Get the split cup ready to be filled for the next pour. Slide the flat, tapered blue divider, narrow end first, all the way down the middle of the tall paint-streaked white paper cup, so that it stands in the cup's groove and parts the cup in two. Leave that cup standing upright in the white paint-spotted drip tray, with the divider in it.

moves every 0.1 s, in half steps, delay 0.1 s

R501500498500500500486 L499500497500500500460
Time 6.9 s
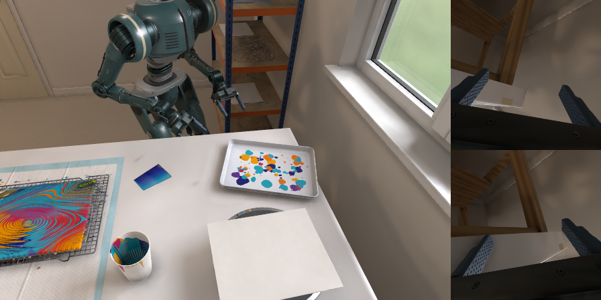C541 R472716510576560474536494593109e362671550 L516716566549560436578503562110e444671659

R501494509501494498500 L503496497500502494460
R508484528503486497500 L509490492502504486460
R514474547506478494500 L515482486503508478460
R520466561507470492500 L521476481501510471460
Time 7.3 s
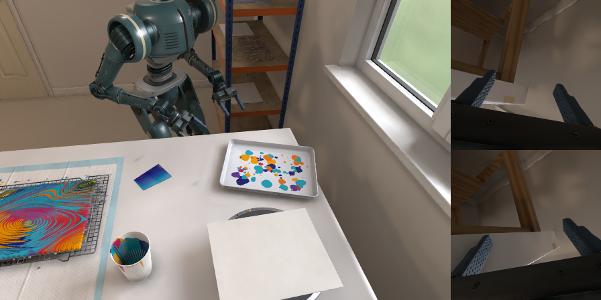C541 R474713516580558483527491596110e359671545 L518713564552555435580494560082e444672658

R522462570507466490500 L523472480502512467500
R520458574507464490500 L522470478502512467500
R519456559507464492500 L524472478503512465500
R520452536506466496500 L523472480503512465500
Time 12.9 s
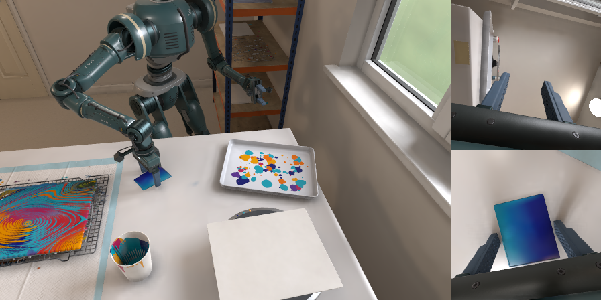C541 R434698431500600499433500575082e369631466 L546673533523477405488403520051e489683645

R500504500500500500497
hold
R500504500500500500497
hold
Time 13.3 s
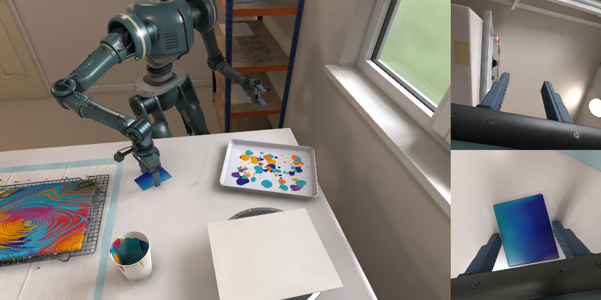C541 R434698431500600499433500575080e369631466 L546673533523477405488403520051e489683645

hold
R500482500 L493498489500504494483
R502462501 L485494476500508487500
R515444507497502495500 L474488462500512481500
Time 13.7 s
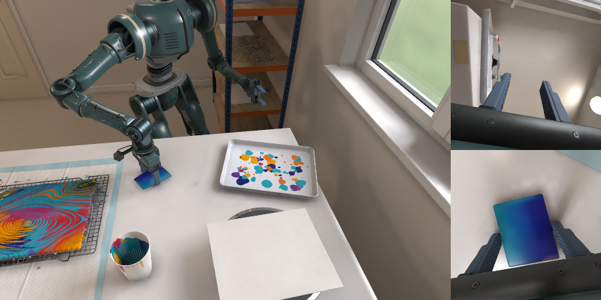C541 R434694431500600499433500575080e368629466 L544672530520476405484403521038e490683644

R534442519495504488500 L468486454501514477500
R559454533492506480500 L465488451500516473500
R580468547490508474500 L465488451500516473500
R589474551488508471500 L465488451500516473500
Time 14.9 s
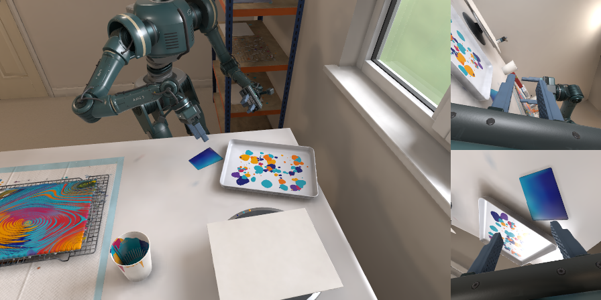C541 R485672461553579470464553577072e385649467 L523665499471481406442426533034e509679619

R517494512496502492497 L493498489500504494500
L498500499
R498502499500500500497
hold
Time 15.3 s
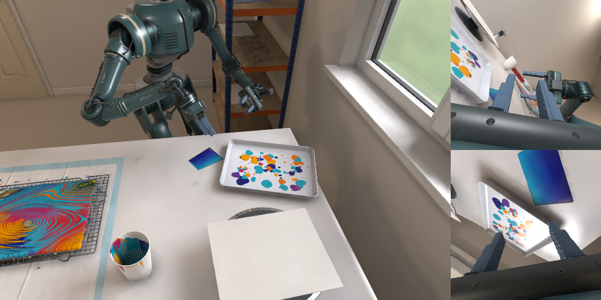C541 R488672462555577468467555576066e386651468 L522665498469481407440428534034e510678618

R500500500500500500527 L500500500
R498502499503498505500
R496508499506496514500
R494514498510496522500
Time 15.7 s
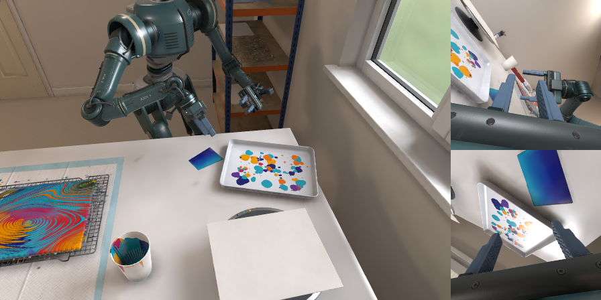C541 R487672462552580470463552577088e388650467 L522664498469481407440428534034e510678618

R492516498512494527500
R491516495516492530500
R491516495516494530500
R490516497515494532500
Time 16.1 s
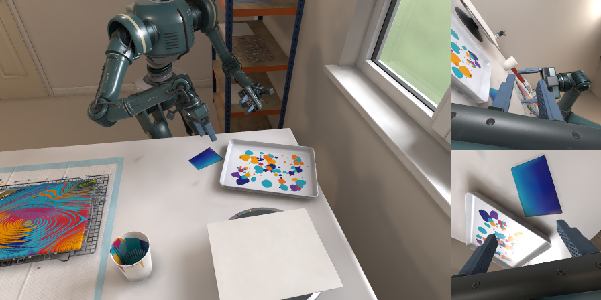C541 R485676461535592482451534580093e396649465 L522664498469481407440428534034e510678618

R489516496515492532500
R489516494515492532500
R489518494513492531500
R488530492512494527500e526482490
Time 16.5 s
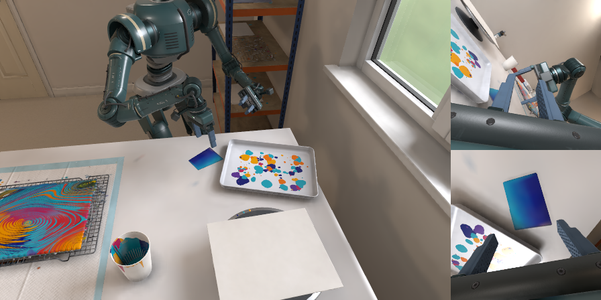C541 R483680460512599494440512579093e405648464 L522665498469481407440428534034e510678618

R488546484510496520500e513486494
R488556479506498514500e504502501
R493558483504498508500
R495538488
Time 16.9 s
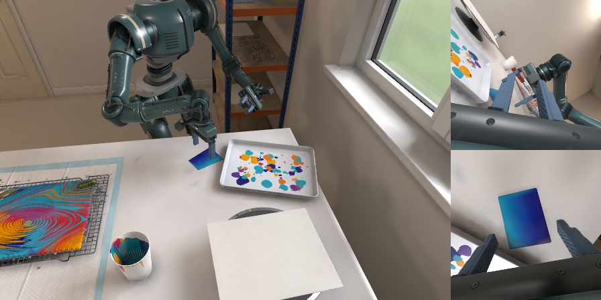C541 R481691457500600500437500578093e407648464 L522665498469481407440427534034e510678618

R498514493499500502500
hold
hold
R500500500
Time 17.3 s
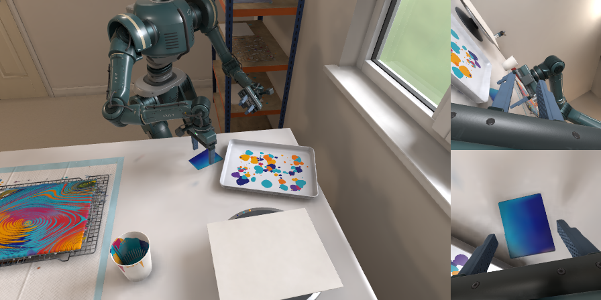C541 R480693456500600500437500578093e407648464 L522665498469481407440428534034e510678618

R500504500
R500508500
R502510501
R502512501500502500500
R500512500
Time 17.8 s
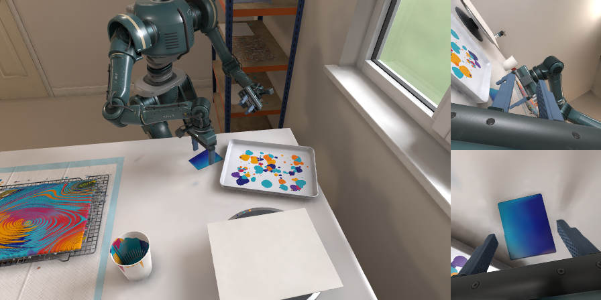C541 R481694456500600500438500578093e407649464 L522665498469481407440428534034e510678618

R500512500
R500512500
R502512501
R500510500
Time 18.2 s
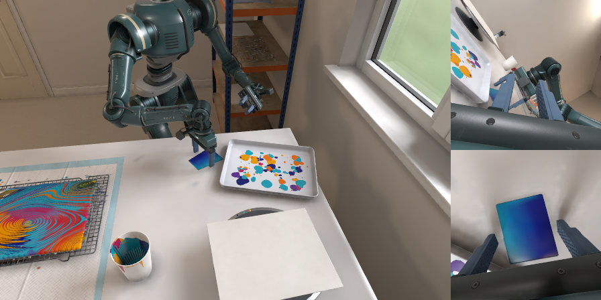C541 R481697456500600500438500579093e407650465 L522665498469481407440428534034e510678618

R500510500
R501512498
R500500500
hold
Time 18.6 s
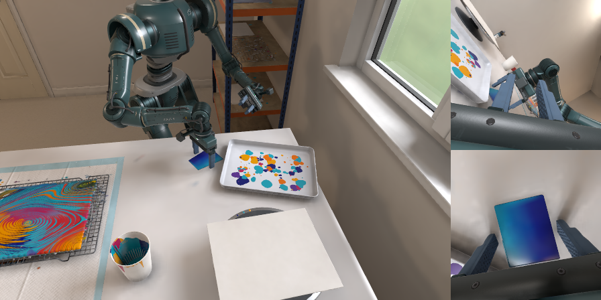C541 R481698456500600500438500579093e407650465 L522664498469481407440428534034e510678618

hold
hold
hold
hold
R501502498500500500497
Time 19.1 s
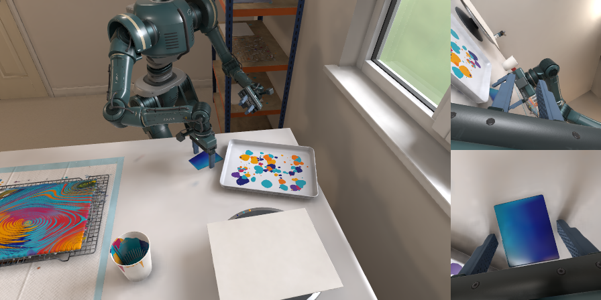C541 R481698456500600500438500579093e407650465 L522664498469481407440428534034e510678618

R501504498
R500504500500502500497
hold
R500504500500500500497
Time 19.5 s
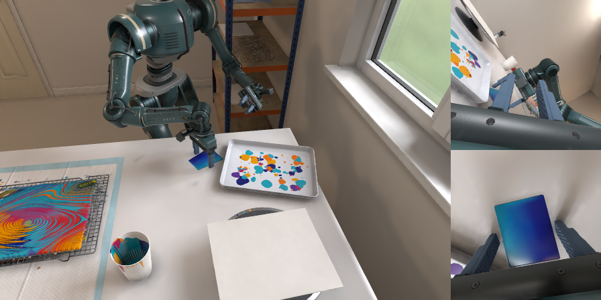C541 R481698456500600500439500579087e407650465 L522664498469481407440428534034e510678618

hold
R500504500500500500497
hold
R500504500500500500497
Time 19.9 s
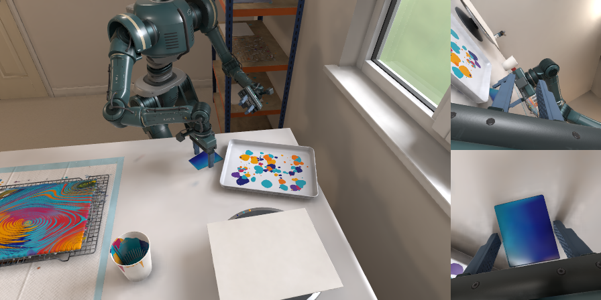C541 R481698456500600500438500579083e407650465 L522664498469481407440428534034e510678618

hold
R500504500500500500497
hold
hold
R500482500 L501496496503502499500
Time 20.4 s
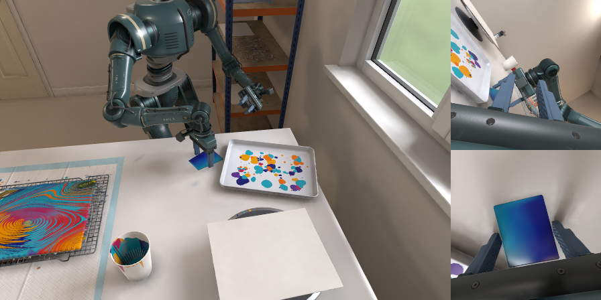C541 R481698456500600500438500579080e407650465 L522664498469481407440428534034e510678618

R502458501 L504490495505502497500
R511438506500504494500 L506482494509504497500
R519434512500506487500 L507476490512506495500
R532436517498510479500 L511472487512508495500
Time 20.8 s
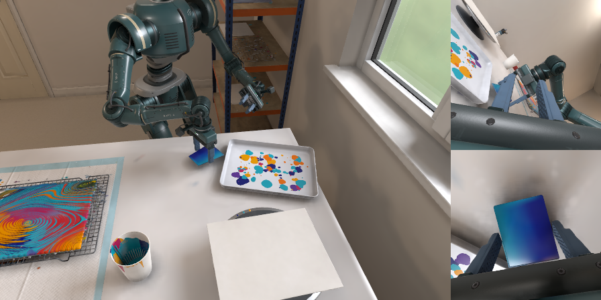C541 R482689457503600500440502580079e407647463 L523662496466487407440427532034e516674617

R543444522497514472500 L511470487514508496500
R550448527498518468500 L510470488516508495500
R552448527498518468500 L510468488517508493500
R552446527498516468500 L511470487515508492500
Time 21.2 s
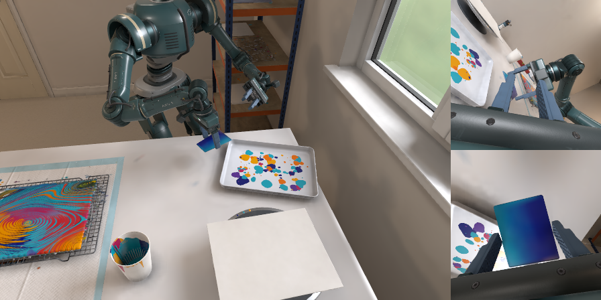C541 R492676462524597496451515586079e408648464 L525655494461498408439426528034e527665615

R552444527496516465500 L511468487514508494500
R550444527496518465500 L511470487514508494500
R548446526498518468500 L510470488514508494500
R549448524498516468500 L510472488514506494500
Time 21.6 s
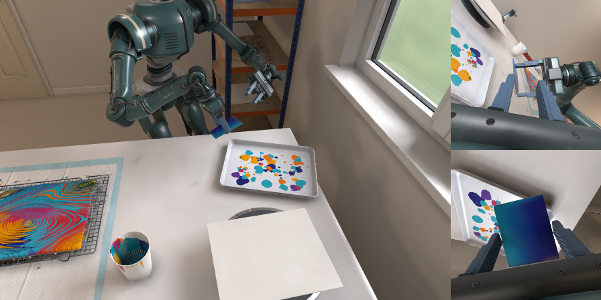C541 R503664467546588489468528591079e412650465 L527648491456510411437426523034e535655611

R549448524498516468500 L507474490512506495500
R539454521498514472500 L506480494509506497500
R531462516498510479500 L504486495507504498500
R518480508499506489500
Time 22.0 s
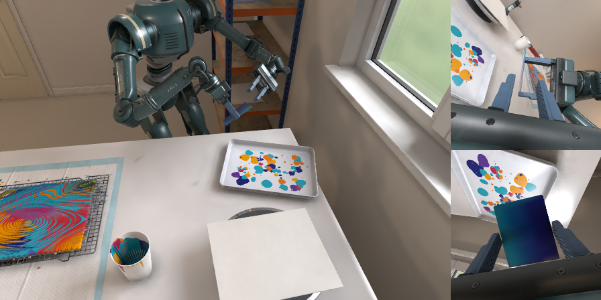C541 R511655472561577482484534593079e416651467 L529643489453518414436426520034e539650608

R507494504499502496500 L501498498
R500500500
hold
hold
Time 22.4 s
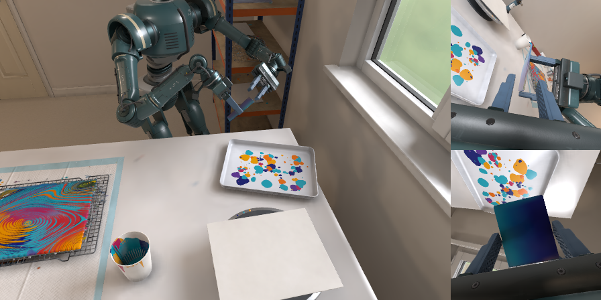C541 R514652473565573480488535593079e417652467 L529643488452519414436426519034e539648607

hold
L486504479
L472508455500500500492
L467510445
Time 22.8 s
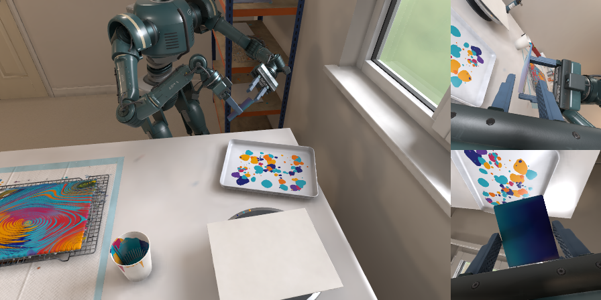C541 R514652473565574480488535593079e417652467 L526643484452519414436426520034e538648603

L470510448501500498500
L483504469
L493502489
hold
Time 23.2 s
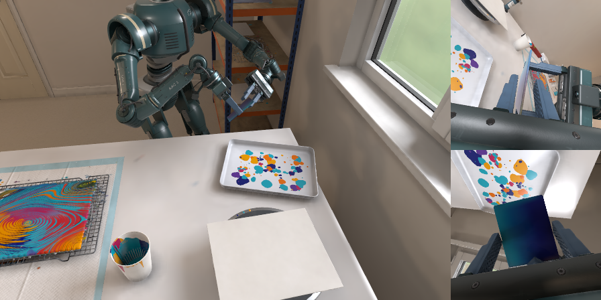C541 R514652473565574480488535593079e417652467 L522645477452519414435427520026e536648596

L499500502500500500474
hold
hold
hold
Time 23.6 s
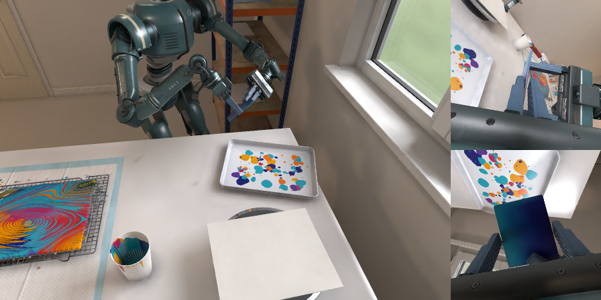C541 R514652473565573480488535593080e417652467 L522645477453520414435427519002e536648596

L498498499
hold
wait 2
R502502501500500500517
hold
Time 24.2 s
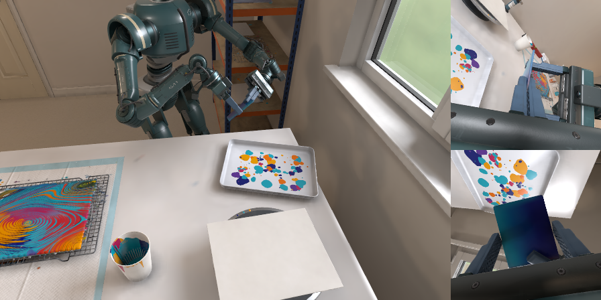C541 R514652473565574480488535593079e417652467 L522645477453520414435427519001e536648596

hold
hold
hold
hold
R489490501
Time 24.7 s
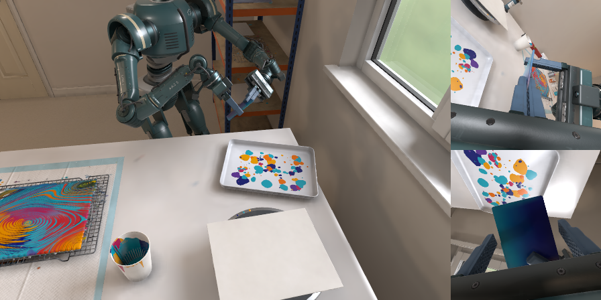C541 R514652473565574480488535593096e417652467 L522645477452519414435427520001e536648596

R474476502497500501500
R461472490494496506514 L496500505501502496500
R452482466489492515500 L488496511504504489500
R449496442483488522500 L479492519505506478500
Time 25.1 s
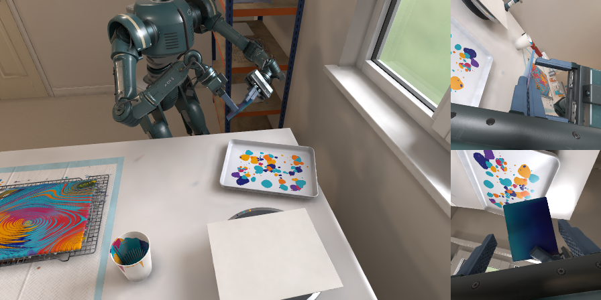C541 R506648470561576479483539591105e413648464 L521644478452522415433429520001e537647597

R452508428479486525500 L471490524507510471500
R454514422479484525500 L467488529508512467500
R455516423478484524500 L467486529509512465500
R456516421477486526500 L467488529509510465500
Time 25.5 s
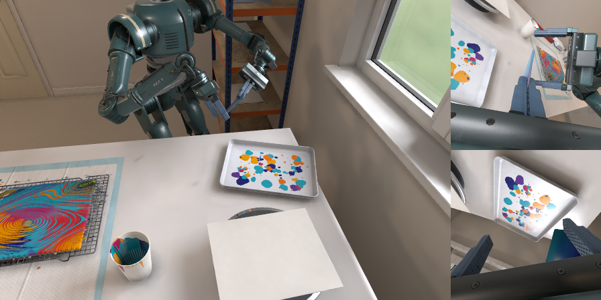C541 R496650454550582473465548581110e404641460 L514642484453538421419445522001e542638600

R454516420477486526500 L467488529509510465500
R453516418477486526500 L469488530509512465500
R453516418477484526500 L467488529509512465500
R455514418477484526500 L467488529508512467500
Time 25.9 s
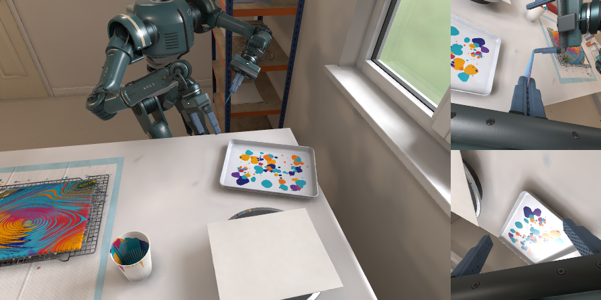C541 R487653439538585464449552569110e398637459 L508639489458553426410464525001e545630600

R455514418477484526500 L469486530508512467500
R455514418477486526500 L471486531509512465500
R455512418477486526500 L469486530509512465500
R453512418477484526500 L472486527508510469500
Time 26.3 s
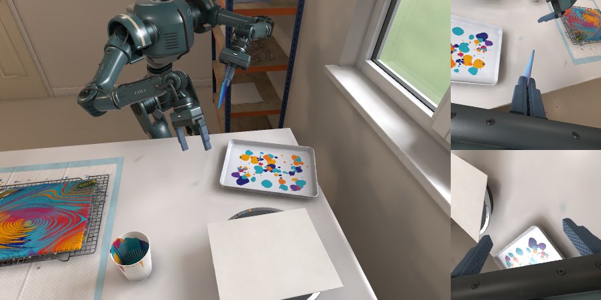C541 R476656418524584452430549551110e392632458 L500636496469569434406489532001e547617598

R454512420477484526500 L479490520506508475500
R455512418475486526500 L487492513503506484500
R457512419475486526500 L494496506
R457512419477484526500
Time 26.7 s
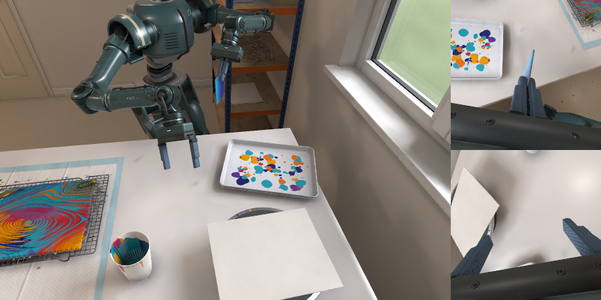C541 R466659400514578440416542534110e388629458 L497634500476574437407500536001e547612596

R457510419477484526500 L500500500502500501500
R455510418477486526500
R456510421477486526500 L500500500500500500500
R458510421477484526500
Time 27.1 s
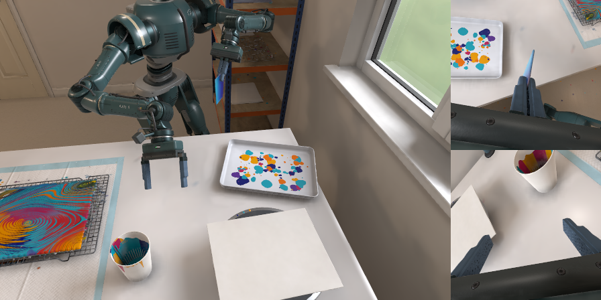C541 R456661383507569428406528518110e387629458 L497634500476574438407500536001e547612596

R458510421477484526500
R459510420478486524500
R459510420478484524500
R462508427478486522500
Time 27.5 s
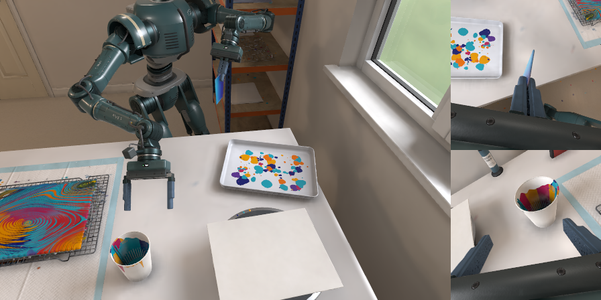C541 R447664365504558418401510503110e387629458 L497634500476574438407500536001e547612596

R468506442481488519500
R479504460487492513500
R493502483
hold
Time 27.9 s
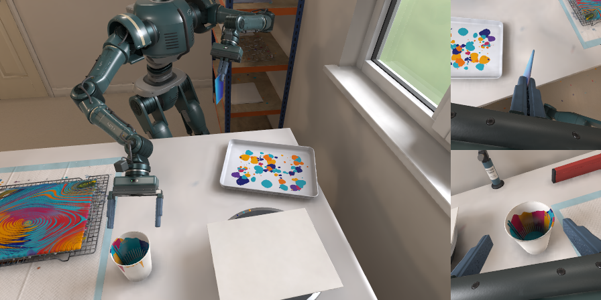C541 R442665356503550414400500496110e389630458 L497635500476574438407500536001e547612596

R502500501500500500500
hold
R500500500
R499508496500500500497
R499526489
R500546479
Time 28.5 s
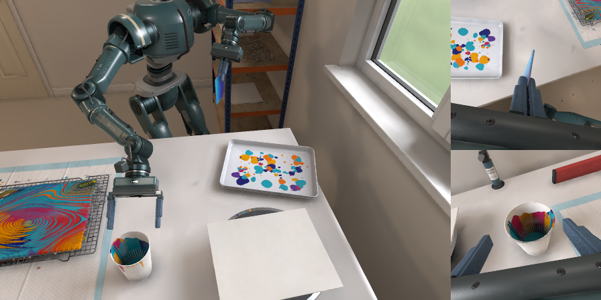C541 R442665356503550413400500496107e389630458 L497634500476574438407500536001e547612596

R499558470
R499556464
R501544458
R501532458498500499497
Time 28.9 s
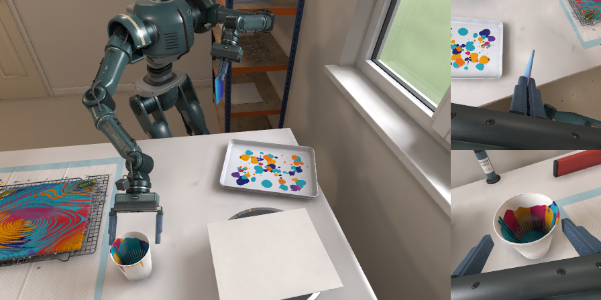C541 R442678349503550414400500496107e402635458 L497634500476574438407500536001e547612596

R501522465
R502510475
R501502490500500500497
hold
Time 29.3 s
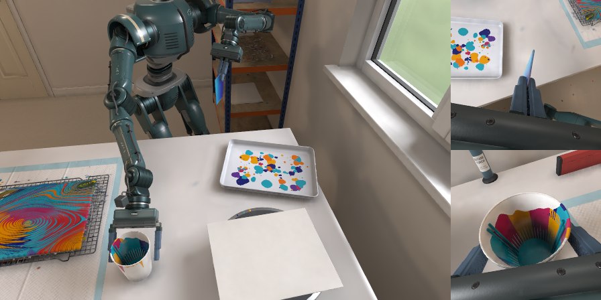C541 R442682342504550413400500496101e417634459 L497635500476574438407500536001e547612596

R498500499500502500497
hold
R502498501500500500497
R500500500
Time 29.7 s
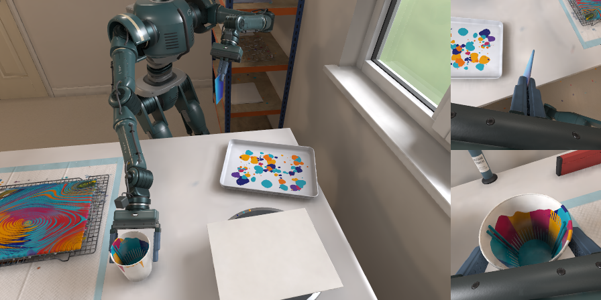C541 R442682342503550413400500496095e418634459 L497635500476574438407500536001e547612596

R498500499500500500497
hold
R500500500500500500497
hold
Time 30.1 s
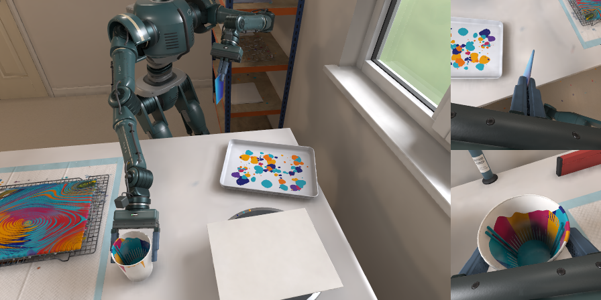C541 R442682342503550413400500496090e418634459 L497635500476574438407500536001e547612596

R500500500500500500497
hold
hold
R501482503500498500500
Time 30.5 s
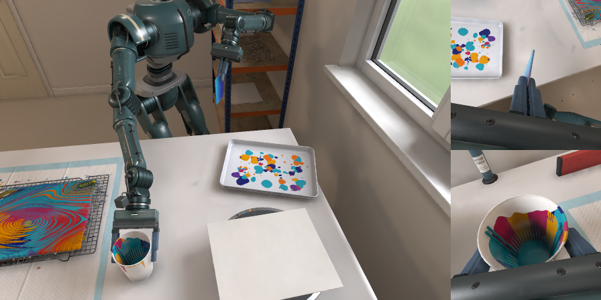C541 R442682342503550413400500496088e418634459 L497634500476574438407500536001e547612596

R503458505500494500497
R504438514500490500500
R510434526500486500500 L500500500
R520450548500480500500
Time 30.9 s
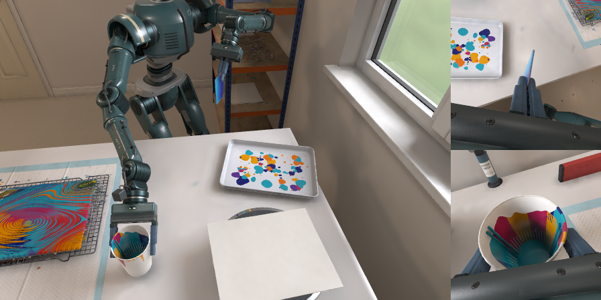C541 R443672344508550414400500491087e401632457 L497634500476574438407500536001e547612596

R529474572500472500497
R535492593502466501500
R540500605503464499500
R542504606501466498500
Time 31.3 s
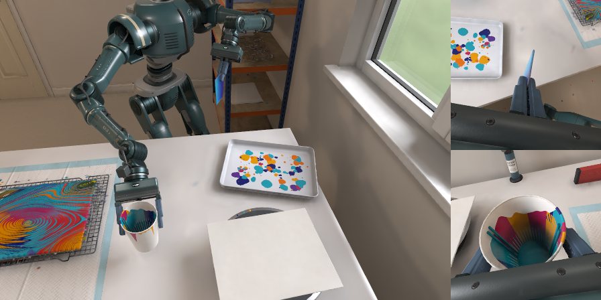C541 R448666358523550416404499473085e385629459 L497635499476574438407500536001e547612596

R542506606500464500500
R542504606500464500497
R540504610503464499496
R541502608503464499509
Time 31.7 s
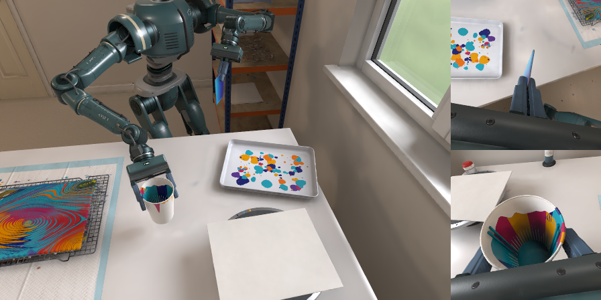C541 R458667384546550426415499447084e370621463 L497635499476574438407500536001e547612596

R541504608501464498500
R539504607500464500500
R539502609500464500500
R539502607501464498500
